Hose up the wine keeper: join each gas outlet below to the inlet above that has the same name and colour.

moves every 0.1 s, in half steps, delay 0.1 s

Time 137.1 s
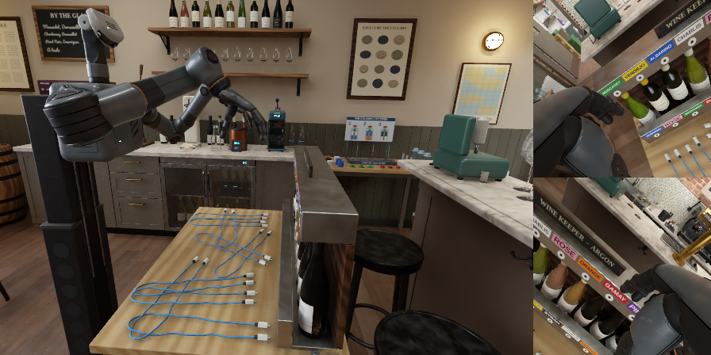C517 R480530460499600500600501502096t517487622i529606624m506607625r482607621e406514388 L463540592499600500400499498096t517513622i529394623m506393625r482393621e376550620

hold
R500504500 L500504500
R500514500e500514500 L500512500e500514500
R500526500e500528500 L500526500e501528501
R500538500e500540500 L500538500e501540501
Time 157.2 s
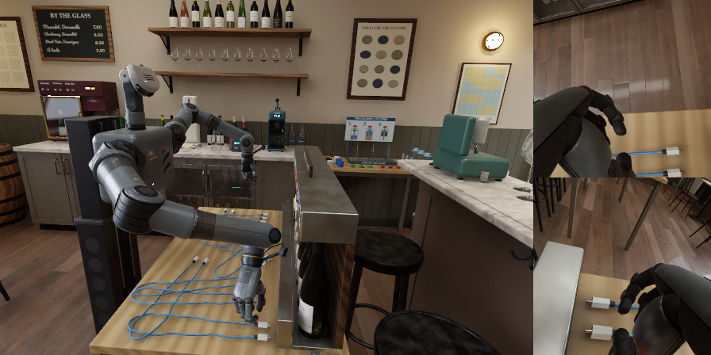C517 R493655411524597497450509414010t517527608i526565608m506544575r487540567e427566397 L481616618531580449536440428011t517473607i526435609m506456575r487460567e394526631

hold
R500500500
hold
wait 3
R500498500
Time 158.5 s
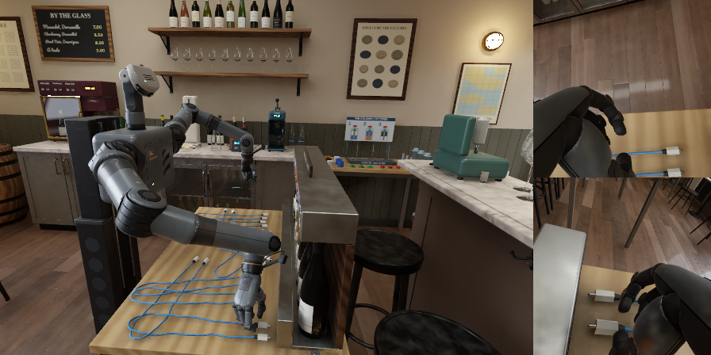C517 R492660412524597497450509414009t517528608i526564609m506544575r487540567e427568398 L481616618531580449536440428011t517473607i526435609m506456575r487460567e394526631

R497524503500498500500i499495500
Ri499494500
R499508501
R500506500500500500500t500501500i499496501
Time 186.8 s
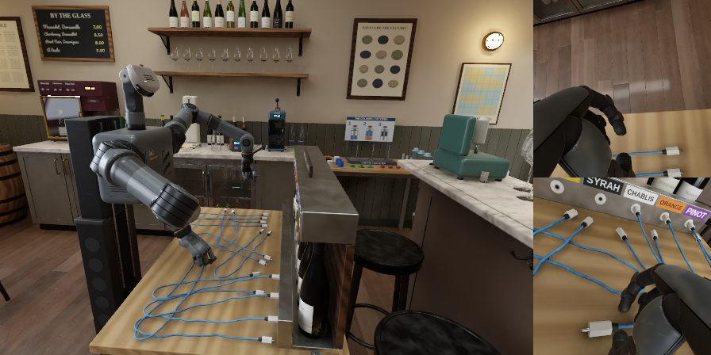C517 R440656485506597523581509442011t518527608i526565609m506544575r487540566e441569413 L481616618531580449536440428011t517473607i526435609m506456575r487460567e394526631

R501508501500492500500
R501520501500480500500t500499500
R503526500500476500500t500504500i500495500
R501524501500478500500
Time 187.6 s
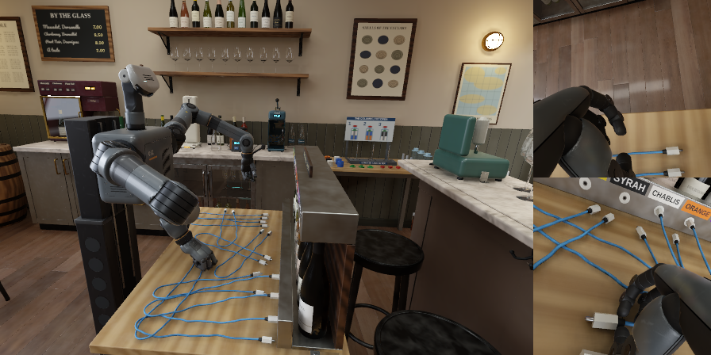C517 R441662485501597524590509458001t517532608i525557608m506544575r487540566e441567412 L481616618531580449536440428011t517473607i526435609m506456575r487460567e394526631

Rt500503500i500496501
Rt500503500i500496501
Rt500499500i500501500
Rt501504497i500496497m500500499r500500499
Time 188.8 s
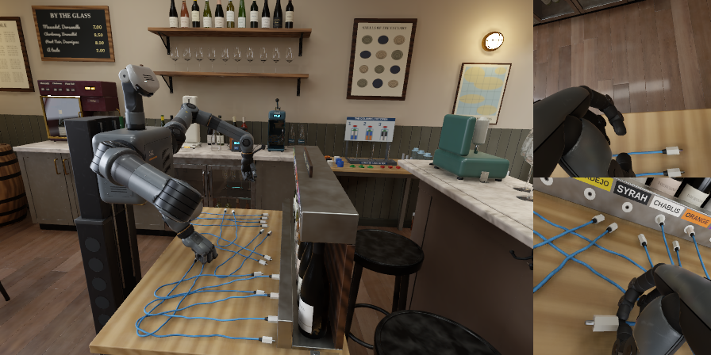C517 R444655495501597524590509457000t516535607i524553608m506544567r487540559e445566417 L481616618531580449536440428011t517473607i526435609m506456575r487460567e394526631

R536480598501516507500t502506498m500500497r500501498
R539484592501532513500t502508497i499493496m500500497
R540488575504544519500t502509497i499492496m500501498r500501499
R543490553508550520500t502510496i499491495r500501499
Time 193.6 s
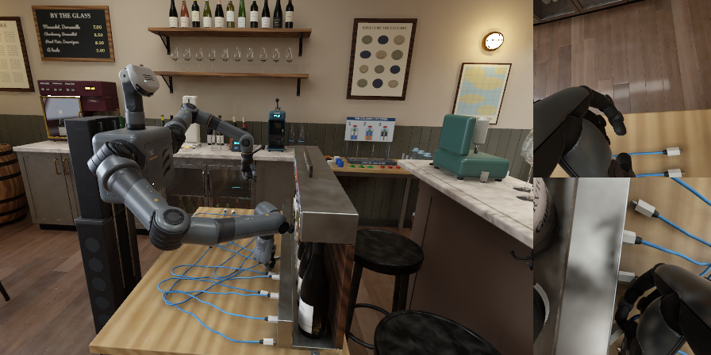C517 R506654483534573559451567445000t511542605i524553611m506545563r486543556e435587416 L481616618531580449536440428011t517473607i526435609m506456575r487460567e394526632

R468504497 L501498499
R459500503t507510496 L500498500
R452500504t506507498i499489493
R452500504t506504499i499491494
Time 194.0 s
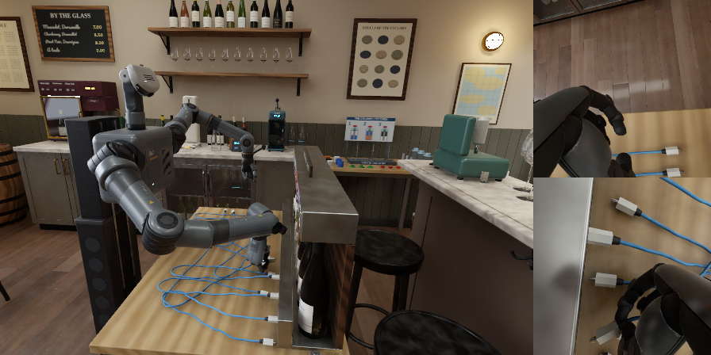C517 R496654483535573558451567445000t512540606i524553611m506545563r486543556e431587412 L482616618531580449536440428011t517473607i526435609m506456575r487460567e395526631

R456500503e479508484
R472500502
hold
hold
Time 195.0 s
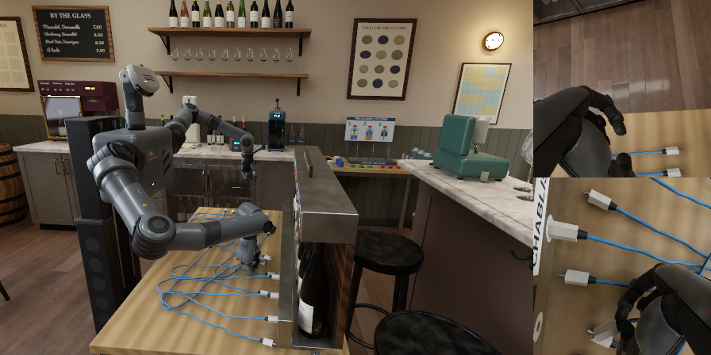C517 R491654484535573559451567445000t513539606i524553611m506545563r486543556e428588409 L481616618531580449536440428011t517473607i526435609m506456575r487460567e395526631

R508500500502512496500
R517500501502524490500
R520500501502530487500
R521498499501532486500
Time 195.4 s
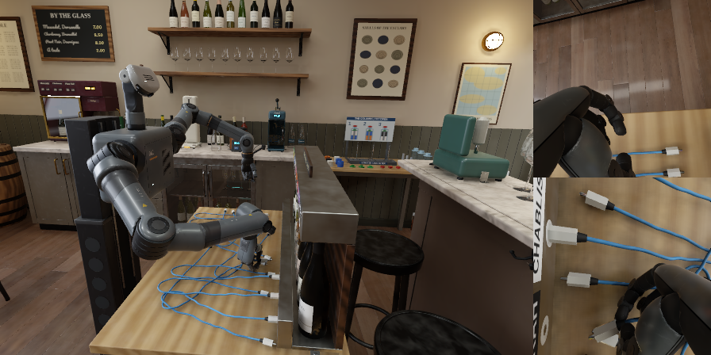C517 R494654484544571554448570451000t513539606i524553611m506545563r486543556e427589409 L481616618531580449536440428011t517473607i526435609m506456575r487460567e395526631

R521500499501530486500
R521500499500530489500
R521500499500530489500
R521500499502528487500
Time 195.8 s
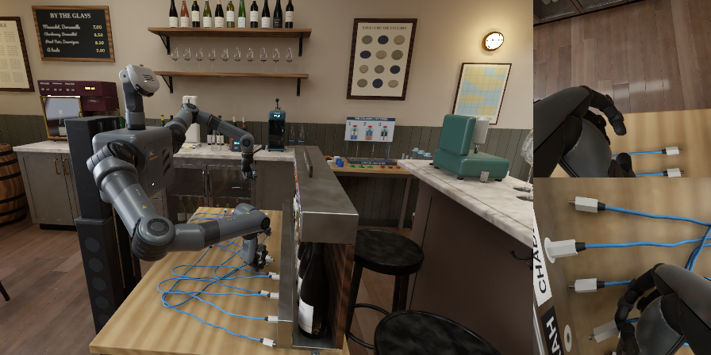C517 R500654483562566542445575464000t513539606i524553611m506545563r486543556e427590410 L481616618531580449536440428011t517473607i526435609m506456575r487460567e395526631

R513500502500518492500
hold
hold
hold
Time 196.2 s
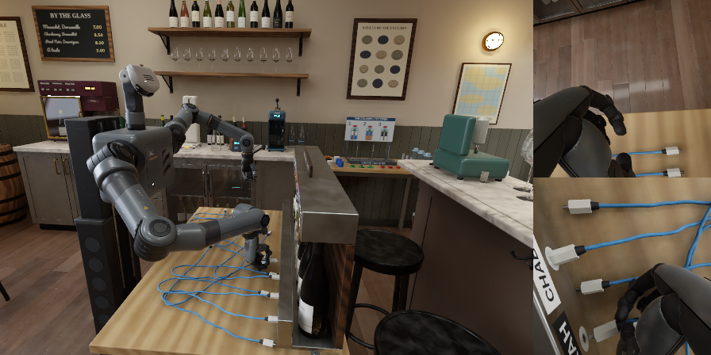C517 R502654483570563535445578470000t513539606i524553611m506545563r486543556e428591411 L481616618531580449536440428011t517473607i526435609m506456575r487460567e395526631

hold
R503500500
R507500499
R510500499
R513500499501496501500
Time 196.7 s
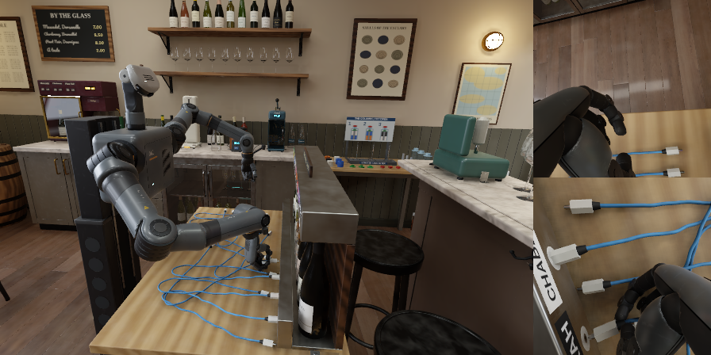C517 R503654483569563535445578470000t513539606i524553611m506545563r486543556e428591412 L481616618531580449536440428011t517473607i526435609m506456575r487460567e395526631

R510500499500486506500
R510498499500480508500
R510498499500484506500t506507498i499489493
Rt506509497i499488492
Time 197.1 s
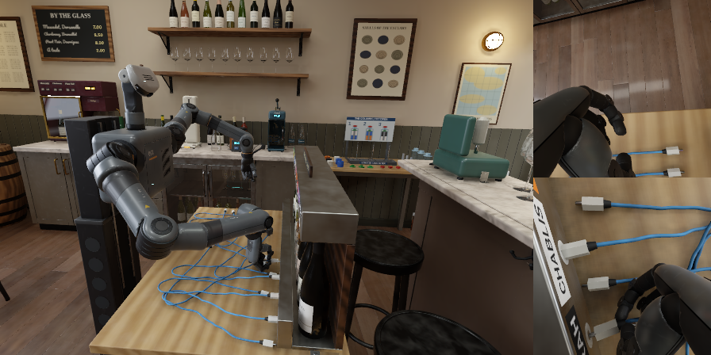C517 R504654483563566542445575464000t513539606i524553611m506545563r486543556e429590412 L481616618531580449536440428011t517473607i526435609m506456575r487460567e395526631

R508500500t506510496i499487491
Rt506511495i499486490
R508500500500498500500t507512495i499484489
R510498502500490503500 L499502501
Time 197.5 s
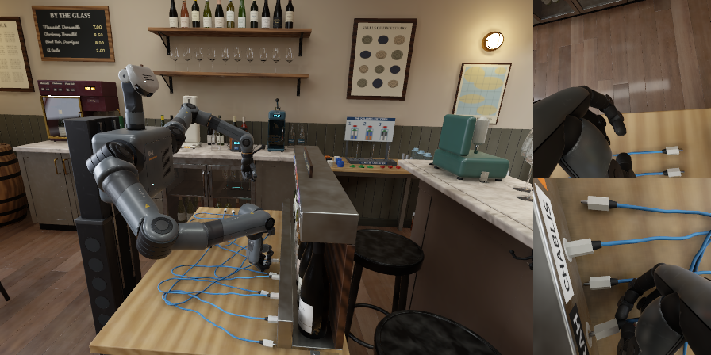C517 R504654483562566543445575464000t512539606i524553611m506545563r486543556e429590412 L481616617531580449536440428011t517473607i526435609m506456575r487460567e395526631

R513498502500480508500
R514498501500474508500
R515496502500472508500
R518496502500468511500
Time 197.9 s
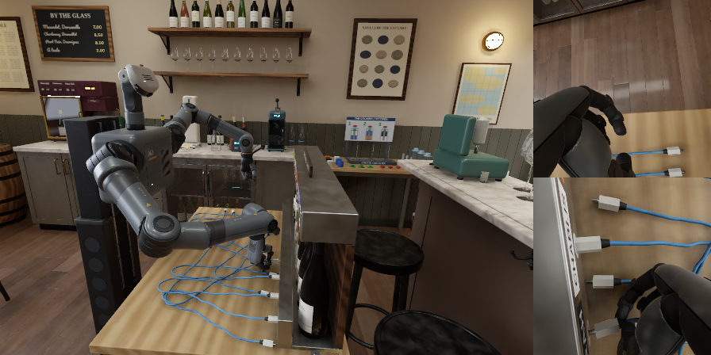C517 R504654482551569551447572456000t512540606i524553611m506545563r486543556e431588413 L481616618531580449536440428011t517473607i526435609m506456575r487460567e394526631

R523496504500466511500 L504502502
R523496504498478507500
R520494506501490501500
hold
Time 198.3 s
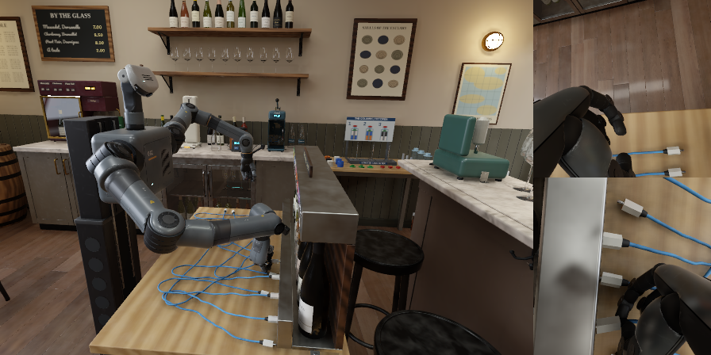C517 R504654483536573558450568446000t512540606i525554611m506545563r486543556e434587415 L481615618531580449536440428011t517473607i526435609m506456575r487460567e394526631

R514496503
hold
R517494503499498499500
R523494504 L504502499
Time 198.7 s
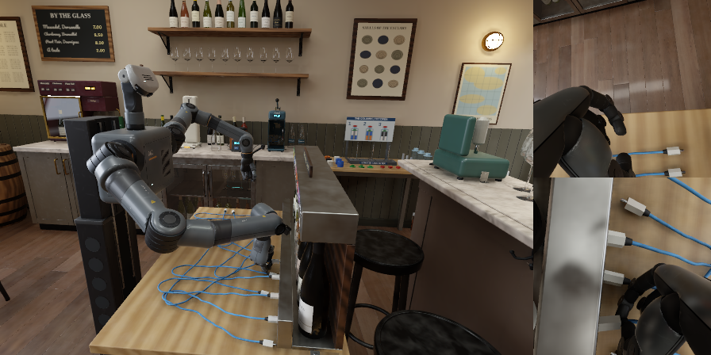C517 R504654483535573559450568446000t512540606i525554611m506545563r486543556e434587415 L481615618531580449536440428011t517473607i526435609m506456575r487460567e394526631

R525494504
R528492504
R528492504
hold
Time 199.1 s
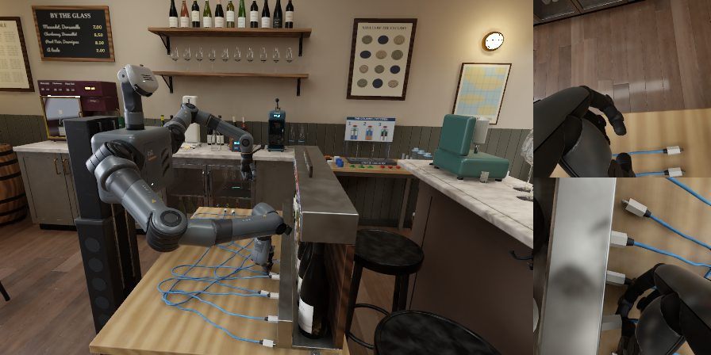C517 R505654483535573558450567445000t513542606i525556611m506545563r486543556e434587416 L481615617531580449535440428011t517473607i526435609m506456575r487460567e394526631

hold
hold
R518494502
R508496500
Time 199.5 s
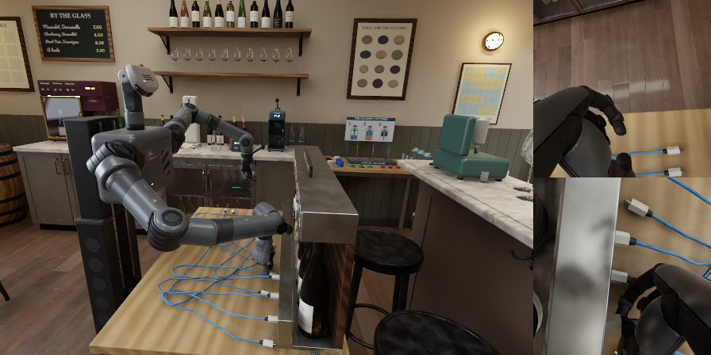C517 R505654483535573558450567445000t513541606i525556611m506545563r486543556e435587416 L481615617531580449536440428011t517473607i526435609m506456575r487460567e394526631

R499500501
R497502503t505504497i499489491m500499503r500499503
R499500501t504494501i500501496m500498507r500499505
Rt503488502i501510498m500501508r500497507
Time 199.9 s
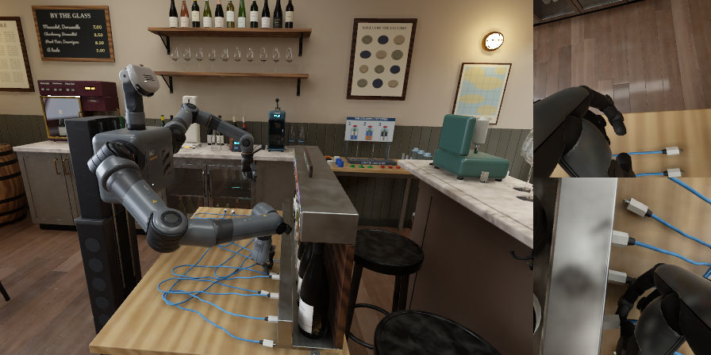C517 R505654483535573559451568445000t513539606i525555610m506544564r487542557e434587415 L481616618531580449536440428011t517473607i526435609m506456575r487460567e394526631

R500498503500498500500t503487503i501511499m500500509r500498507
R500500500t502489502i501511500r500500506
Rt501496500i500504500r500500504
Rt501500499
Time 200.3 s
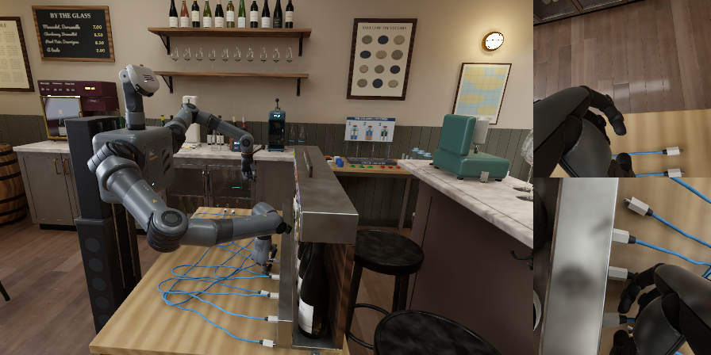C517 R505654483535573559451568445013t517526609i526567609m506544574r487540566e434587415 L481616618531580449536440428011t517473607i526435609m506456575r487460567e394526631

Ri500499500
Ri500499500
R499498499
R493488493
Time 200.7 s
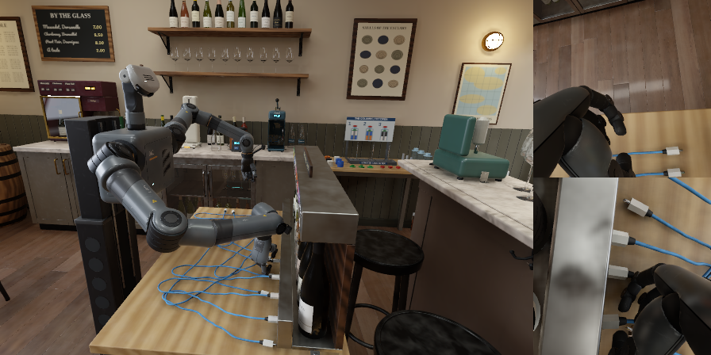C517 R505654483535573559451568445012t518527608i526566609m506544575r487540567e434587415 L481616618531580449536440428011t517473607i526435609m506456575r487460567e394526631

R484478485
R467468485
R449462492494502503500
R435460509479504506500e500486492
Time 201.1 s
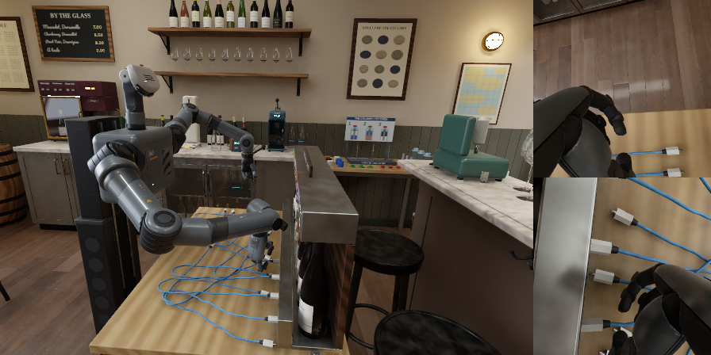C517 R498648480535574558451567444011t518527608i526566609m506544575r487540567e431584409 L481616617531580449536440428011t517473607i526435609m506456575r487460567e395526631

R431462529463506507500
R458476552454510510500
R493492569453512511500 L500502503
R520506574451510512500
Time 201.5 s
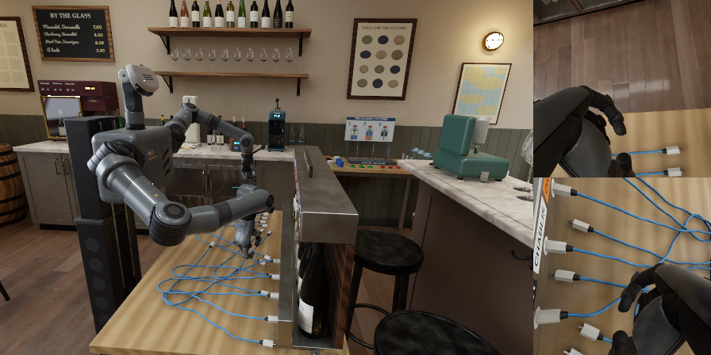C517 R489643489533589531443544431011t518527608i526566609m506544575r487540567e441582422 L481616617531580449536440428011t517473607i526435609m506456575r487460567e395526631

R534520569453510514500e572470657 L501500501
R533536554457512513500e551464655
R528546539463510510500e520480645
R518548522476506506500
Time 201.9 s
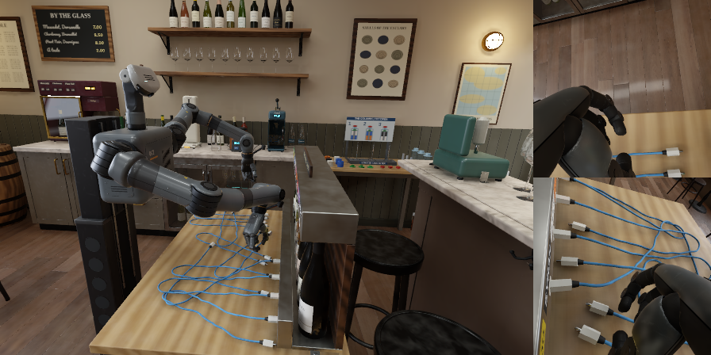C517 R496651501523597495434512426011t518527608i526566609m506544575r487540567e452576455 L481616618531580449536440428011t517473607i526435609m506456575r487460567e394526631

R505544506487504504500
R500528497
R499510499
hold
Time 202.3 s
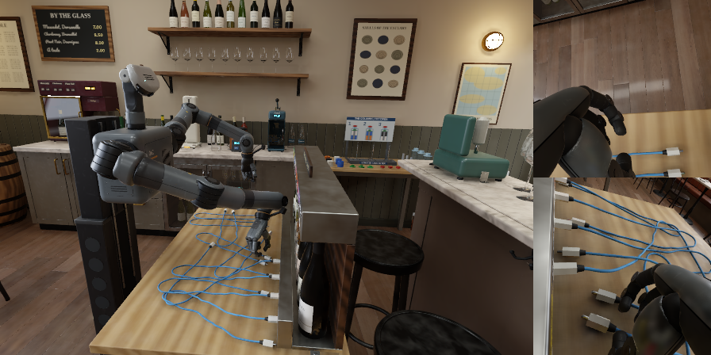C517 R496656501522597491433509426011t518527608i526566609m506544575r487540567e450578464 L481616618531580449536440428011t517473607i526435609m506456575r487460567e394526631

L500500500
R501502499
R504512499
R509524497500502500500t500502500i500498500
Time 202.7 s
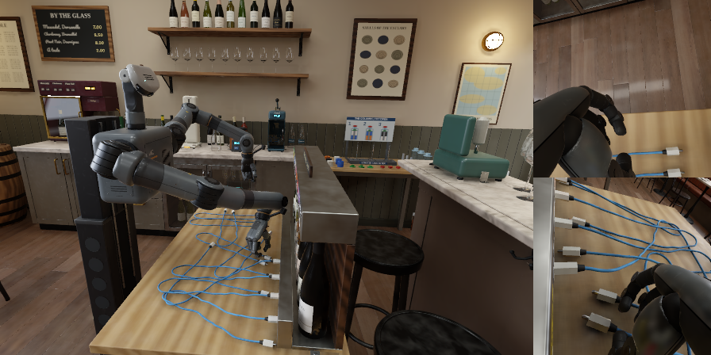C517 R496657501522597491433509426011t518527608i526566609m506544575r487540567e450578464 L481616618531580449536440428011t517473607i526435609m506456575r487460567e395526631

R507526499500504500500t500504500i500495500
R503522500
R501516499t500503500i500496501
R501506499t500502500i500496500
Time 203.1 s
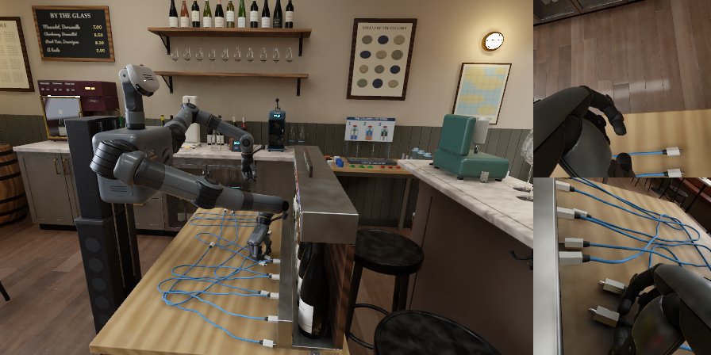C517 R497661501522597490431508428005t518530608i525561608m506544575r487540567e449580468 L481616618531580449536440428011t517473607i526435609m506456575r487460567e395526631

Rt500502500i500496501
Rt500502500i500496501
Rt500503500i500496501
Rt500499500i500496501
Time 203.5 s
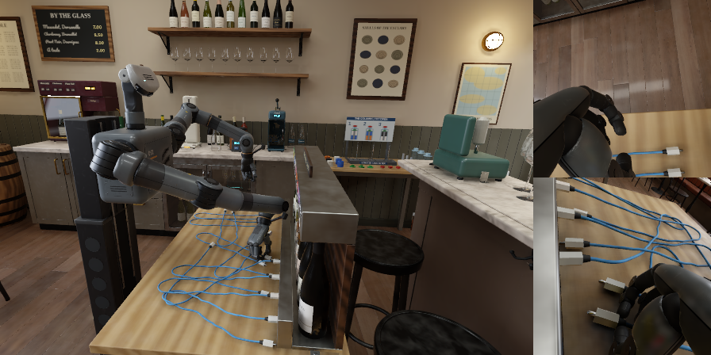C517 R497661501522597491431509428001t518533608i525555609m506544575r487540567e449580468 L481616618531580449536440428011t517473607i526435609m506456575r487460567e395526631

Rt500503499i500498499m500500499r500500499 L501500499
Rt501508496i500495496m500500497r500500497
R500502500t501513494i499491494
R499488501501500499500m500500497r500500497
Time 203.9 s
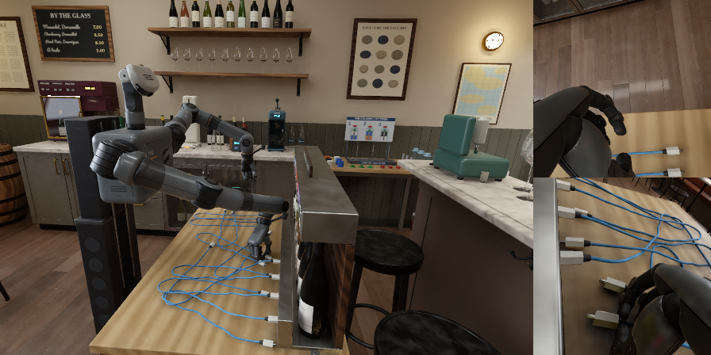C517 R497662501522597491432509428000t517535606i525554607m506544572r487540565e449580468 L481616618531580449536440428011t517473607i526435609m506456575r487460567e395526631

R497472503506498497500m500500497r500500497
R494468503521492494500t502506499i500494498m500500497r500500497
R489474502539484489500t502505499i500495498m500500497r500500497
R483482502547480489500t502506498i499493497m500500497r500500497
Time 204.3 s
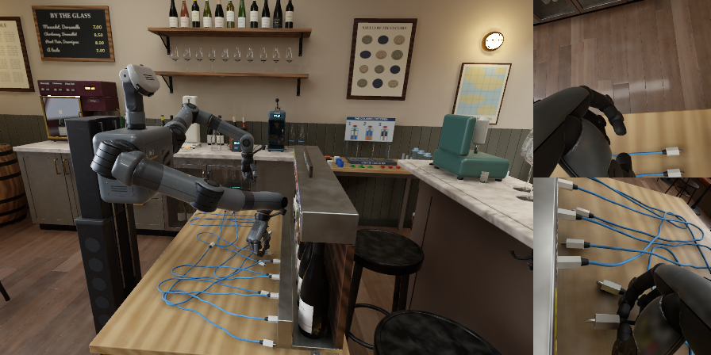C517 R496656502527596507437524426000t516535607i525554608m506544569r487540561e451578453 L481616618531580448536440428011t517473607i526435609m506456575r487460567e395526631

R483488505551480491500t502509497i499491496m500500497
R481492509551482493500t502510496i499490495m500500497r500501498
R481492512550482495500t503512495i499489493m500500497r500501498
R477494516540486496500t503513494i499488492
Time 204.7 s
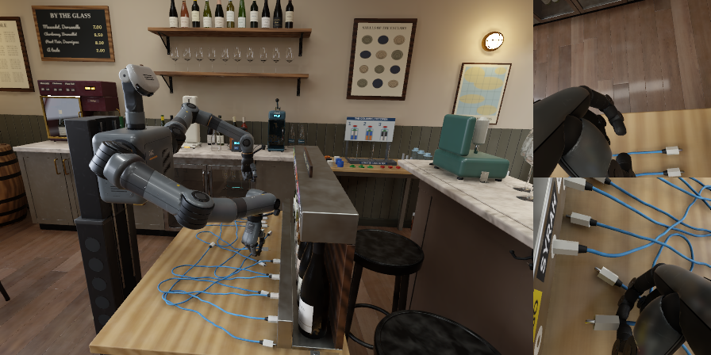C517 R492653506529582549450557434000t516536607i525553609m506544565r487541558e445581431 L481616618531580448536440428011t517473607i526435609m506456575r487460567e395526631

R472496517527490497500m500501498r500501499
R480498513516494499500t503509496i499491495r500501499
Rt503505498i500494497r500501499
Rr500501499
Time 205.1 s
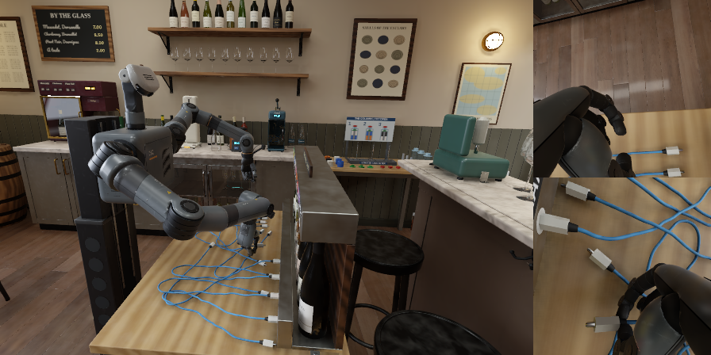C517 R489653508528576558453564439000t515536607i525554609m506545563r487542557e442584425 L481616618531580449536440428011t517473607i526435609m506456575r487460567e395526631

hold
hold
hold
R521502499500504500500
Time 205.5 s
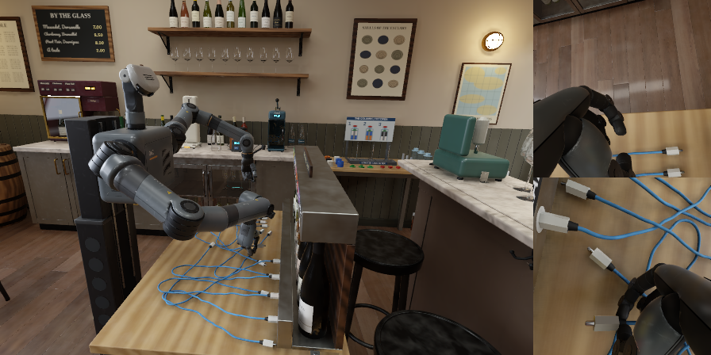C517 R489653508528577558453564439000t516535607i525554609m506545563r486542556e442584425 L481616618531580449536440428011t517473607i526435609m506456575r487460567e395526631

R544506497500506500500
R555506498503506500500
R557506496503506500500
R547504498501506499500t502507497
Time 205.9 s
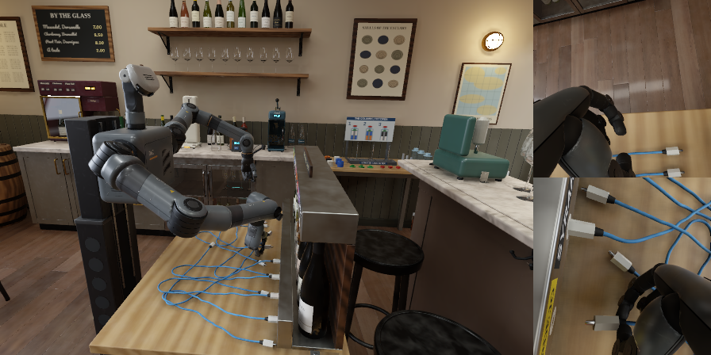C517 R501654508531576557450564442000t516535607i525554609m506545563r486542556e444583430 L481616618531580449536440428011t517473607i526435609m506456575r487460567e395526631

R533502497t502508496i499492495
R521502497t502507497i499493496
R517500498501502499500i500494497
R514498501503502497500t503506498
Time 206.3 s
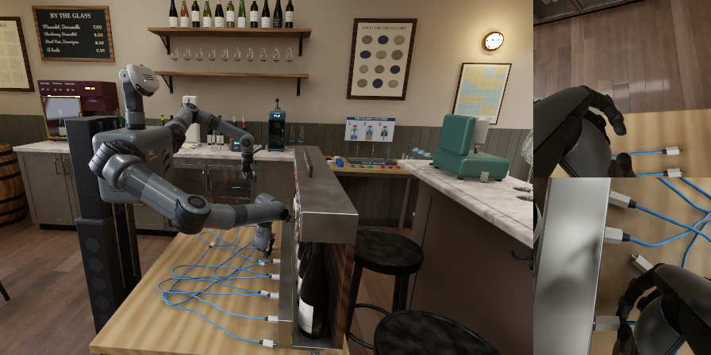C517 R505655507532576557449565443000t515536607i525554609m506545563r486542556e445583433 L481616618531580449536440428011t517473607i526435609m506456575r487460567e395526631

R517496498505502493500t503507497i499493495
R520496498t503508497i499491495
R524494497503502494500t504509496i499489493
R528494498t504510496i499488493
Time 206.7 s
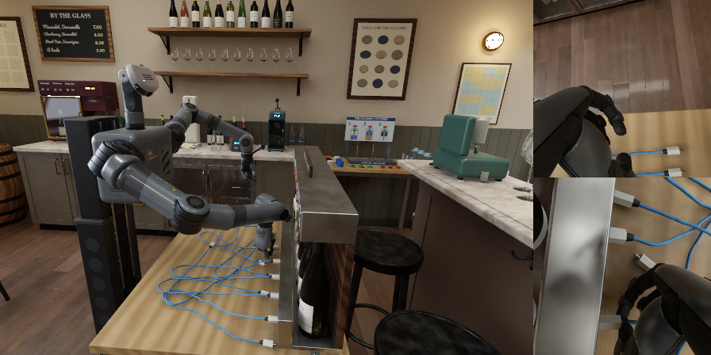C517 R506654508535573559451568445000t514538606i525555609m506545563r486542556e445583432 L481615618531580449536440428011t517473607i526435609m506456575r487460567e395526631

R531494498t505510495i499486492
Rt505510495i499485491
hold
hold
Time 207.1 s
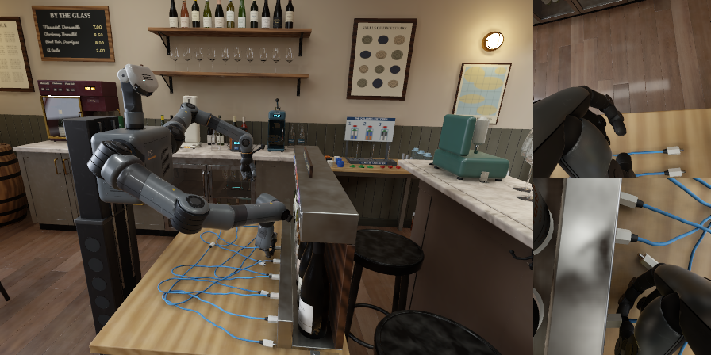C517 R508654508535573559451568445000t515539606i525556609m506545563r486542556e445583433 L481615618531580449536440428011t517473607i526435609m506456575r487460567e395526631

hold
R507498499
R497500500
R497500500t503504497i499491494m500499503r500500502
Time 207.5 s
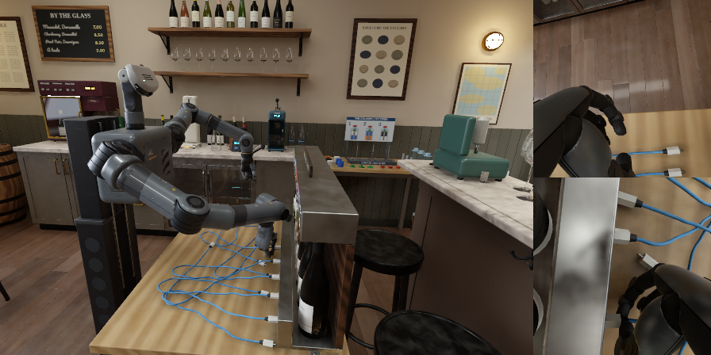C517 R507654508536573559451568446000t515539606i525555609m506545563r486542556e445583432 L481616618531580449536440428011t517473607i526435609m506456575r487460567e395526631

Rt502496500i500502498m500498507r500498506
R499498501t502490502i501510499m500499507r500499507
Rt502489503i501511500m500500506
Rt502489503i501509501m500501506r500499505
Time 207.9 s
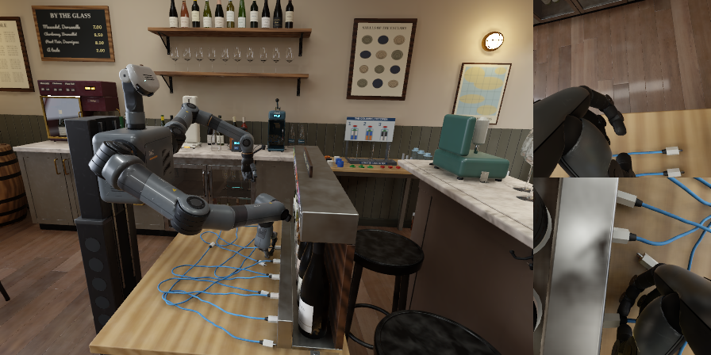C517 R507654508536572559452568445006t517530608i525563608m506543571r487541563e445583432 L481616618531580449536440428011t517473607i526435609m506456575r487460567e395526631

Rt500496500i500503501
hold
Rt500501499i500499500r500500501
hold
R499498499t500501500
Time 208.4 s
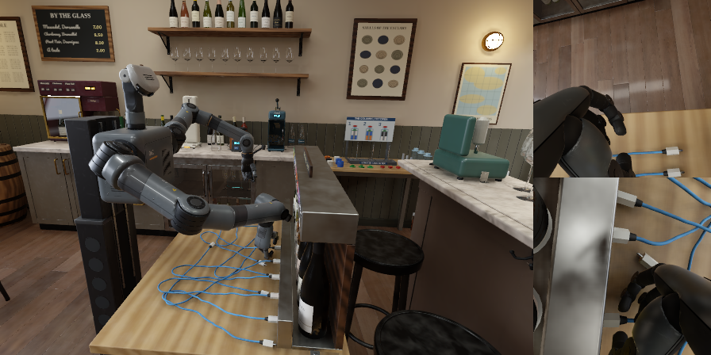C517 R507654508536573559452568445012t517526608i526566609m506544575r487540567e445583432 L481616618531580449536440428011t517473607i526435609m506456575r487460567e395526631

R490488490e495504486
R479476484
R461466490499496501500
R446460504493490501500
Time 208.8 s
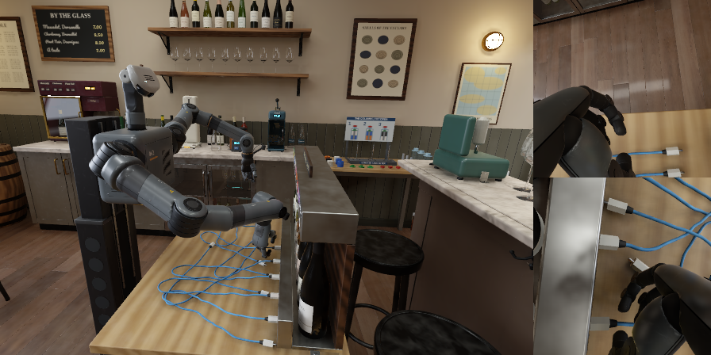C517 R502649506535573559452568445011t517527608i526566609m506544575r487540567e443583427 L481616618531580449536440428011t517473607i526435609m506456575r487460567e394526631

R438464522484476501500
R442470537479462501500
R459480549475454499500
R477486557473452498500
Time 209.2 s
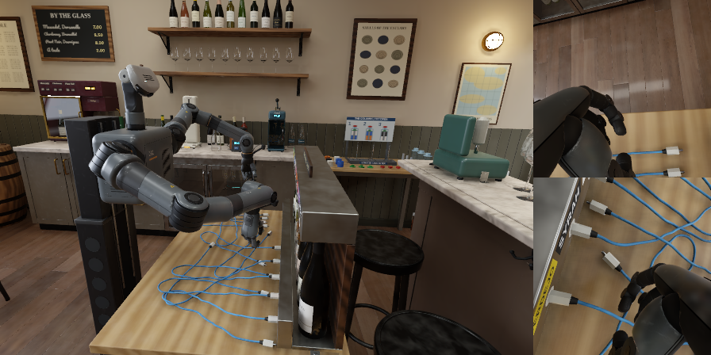C517 R490642514519582554472557423011t517527608i526566609m506544575r487540567e447577430 L481616618531580449536440428011t517473607i526435609m506456575r487460567e395526631

R494494558473454498500
R505498558473454495500
R515502557475454491500
R521504555478454488500
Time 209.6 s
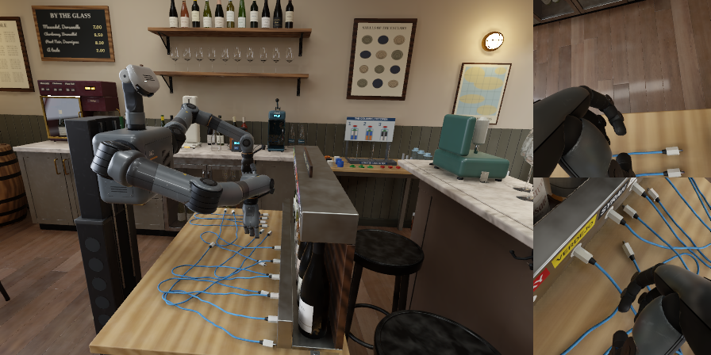C517 R490642525507590543500543410011t517527608i526566609m506544575r487540567e453572449 L481616618531580449536440428011t517473607i526435609m506456575r487460567e394526631

R522506556478454485500
R523506555479454484500
R523510557481454482500
R523516557482454481500
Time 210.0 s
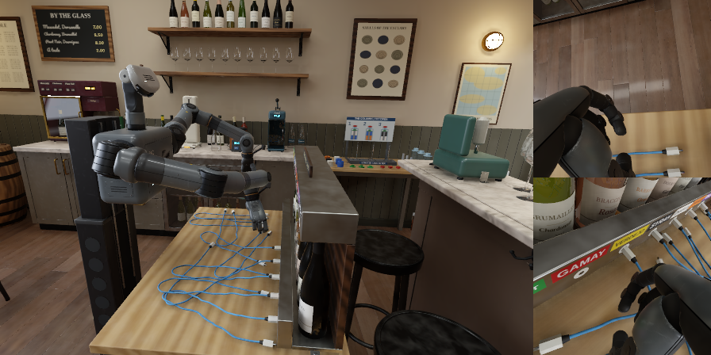C517 R495644537504595530536526411011t517527608i526566609m506544575r487540567e454567466 L481616618531580449536440428011t517473607i526435609m506456575r487460567e394526631

R523530555484456480500
R521544549487460480500
R513550532494470484500
R504546513499484490500e485532514
